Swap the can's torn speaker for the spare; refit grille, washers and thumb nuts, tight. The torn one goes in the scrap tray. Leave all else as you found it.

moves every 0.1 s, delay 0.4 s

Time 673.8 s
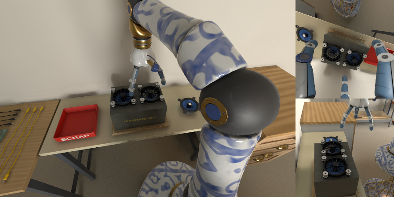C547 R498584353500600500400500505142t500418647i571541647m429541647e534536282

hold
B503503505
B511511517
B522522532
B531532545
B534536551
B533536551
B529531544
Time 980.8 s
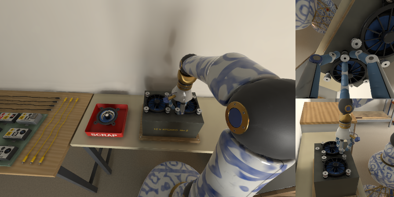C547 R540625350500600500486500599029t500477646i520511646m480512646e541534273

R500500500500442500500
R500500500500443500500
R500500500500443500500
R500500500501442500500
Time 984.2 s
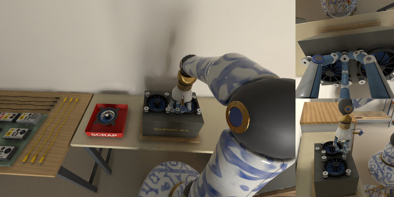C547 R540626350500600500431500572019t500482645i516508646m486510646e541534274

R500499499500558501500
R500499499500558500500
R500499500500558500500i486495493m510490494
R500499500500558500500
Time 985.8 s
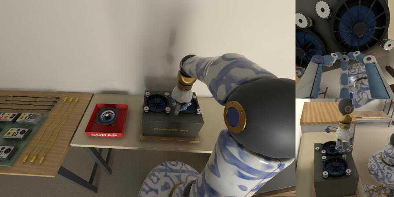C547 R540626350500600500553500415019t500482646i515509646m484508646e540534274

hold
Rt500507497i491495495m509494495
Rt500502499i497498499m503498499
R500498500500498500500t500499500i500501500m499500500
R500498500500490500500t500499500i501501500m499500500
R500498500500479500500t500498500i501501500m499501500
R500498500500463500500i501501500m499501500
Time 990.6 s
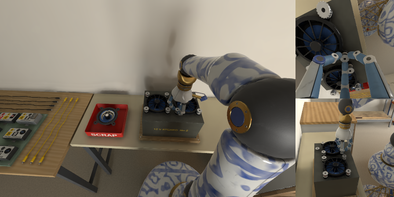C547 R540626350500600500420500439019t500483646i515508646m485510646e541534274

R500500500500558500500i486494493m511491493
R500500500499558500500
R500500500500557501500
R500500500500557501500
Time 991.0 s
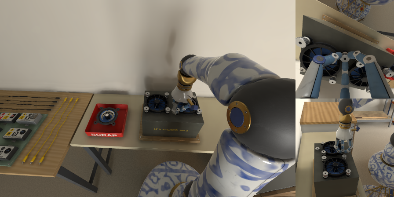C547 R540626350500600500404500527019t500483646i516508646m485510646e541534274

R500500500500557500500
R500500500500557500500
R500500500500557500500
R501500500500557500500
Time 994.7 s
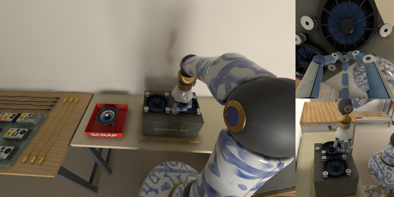C547 R540626350500600500529500404019t500482647i516505646m485512646e540534274

R500489500500499500500t500495499i503504499m495502500
R500487501500495500500i503505500m497501500
R501489502500488500500m498500500
R502494504500474500500t500499500
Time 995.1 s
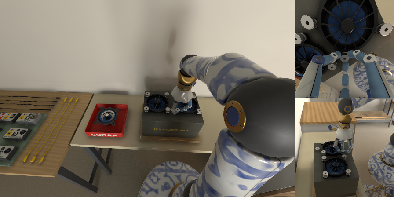C547 R540626350500600500529500404024t500480647i518506646m483512646e540534274

R503498507501459500500
R504500510500450500500
R506500513500446499500
R507500516500444500500
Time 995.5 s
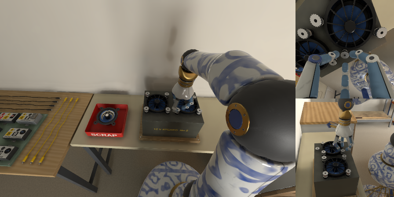C547 R541621350500600500541500409032t500475646i521511646m480513646e541533273

R508500519501443500500
R510500522501443500500
R511500525501443500500
R511500526500444500500
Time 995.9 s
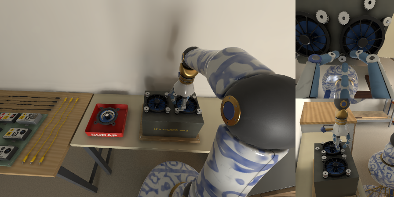C547 R542621354500600499587500450032t500475646i521511646m479513646e541534276

R512500527500444500500
R512500527501443500500
R512500526501443500500
R510500523501444500500
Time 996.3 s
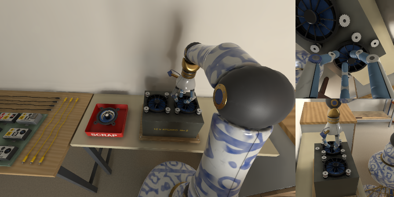C547 R547621364500600500592500540032t500475646i521511646m479513646e542536285

R509500521501444500500
R508500518501443500500
R506500515500443499500
R505500512500445499500
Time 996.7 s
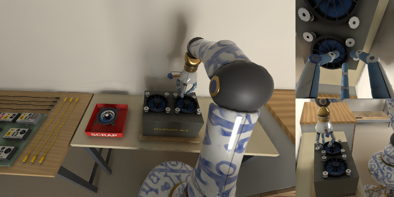C547 R552621376500600500533501595032t500475646i521511646m479513646e545541295

R504500509501450500500
R503501506501463500500
R501503503500477500500
R500507501500489500500
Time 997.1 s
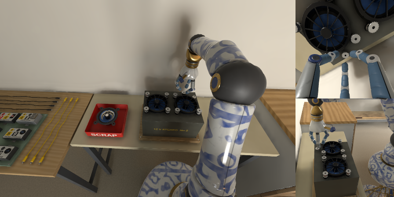C547 R555621383500600499453501588032t500475646i521511646m479513646e549545302

R500509500
R500506500
hold
hold
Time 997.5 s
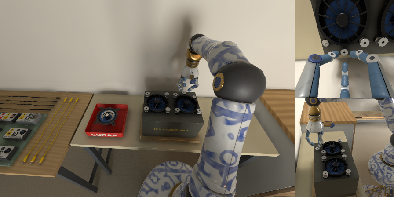C547 R556622385500600500417500556032t500475646i521511646m479513646e552547305

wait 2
R500505500
R500511499
R501514499
R501513500
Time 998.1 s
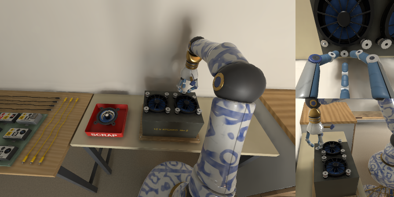C547 R556624385500600500417500556032t500475646i521511646m479513646e552547305

R500508500
R500503500
hold
hold
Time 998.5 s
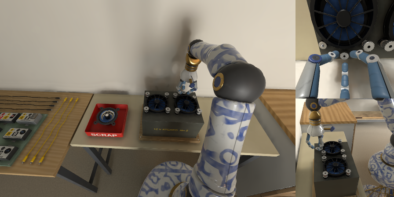C547 R556628385500600500417500556032t500475646i521511646m479513646e553548306

Rt500505500i496499500m503497500
hold
Rt500505500i496498500m503497500
Rt500505500i497498500m504498500
R500500500500499500500t500505500i497498500m504498500
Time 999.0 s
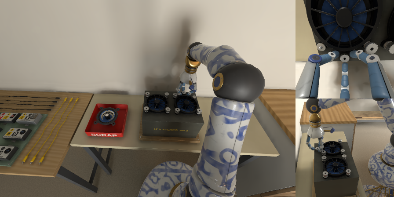C547 R556630385500600500417500556032t500475646i521511646m479513646e553548306

Rt500499500i496498500m504498500
R500499500t500502498i497498498m503498498
R500497500t500507496i492495495m508495495
R500494500t500512495i487493493m512493493
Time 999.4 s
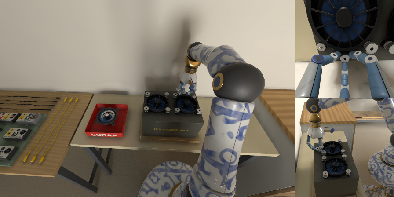C547 R556630385500600500417500556023t500481647i517510646m483510646e553548306

R500489500
R500481500i488493494m512493494
R500475499500498500500
R502477498500491500500
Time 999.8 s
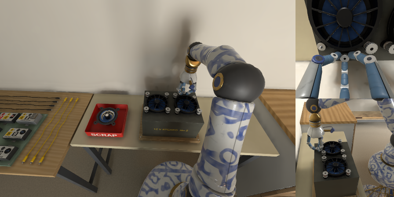C547 R556630385500600500417500555020t500482646i516509646m484509646e553548306

R506482496500482500500
R510490494500469500500
R514496491500458500500
R518500488500452500500
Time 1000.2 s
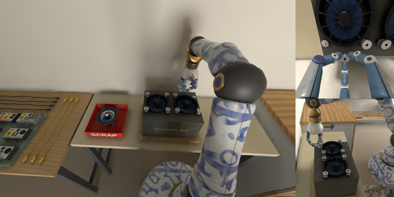C547 R556623385500600500416500554019t500483646i515509646m484509646e552547304

R520500486500450499500
R518500487500451499500
R515500490500454500500
R511500493500465500500
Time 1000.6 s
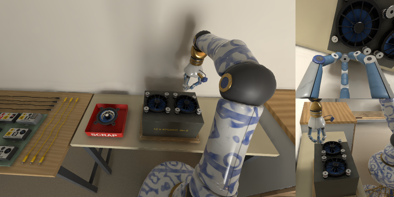C547 R560618383500600500401500515019t500483646i515509646m484509646e555546302

R507500495500478500500
R503499498500489500500
hold
R500500500
